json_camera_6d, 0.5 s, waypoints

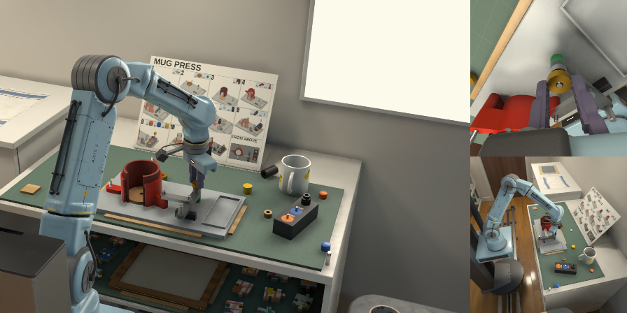R -110 60 1640, -7 88 47, 58 42 -70, 25. Base. Camera 1762, 5 -89 -46
{"arm": {"position": [-0.110, 0.060, 1.640], "rotation": [0.809, -0.229, 0.541, 0.584, 0.416, -0.697], "gripper": 0.025}, "base": [0.000, 0.000, 0.000]}

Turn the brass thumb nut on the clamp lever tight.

{"arm": {"position": [-0.094, 0.059, 1.640], "rotation": [0.867, 0.275, -0.417, -0.496, 0.388, -0.777], "gripper": 0.021}, "base": [0.000, 0.000, 0.000]}
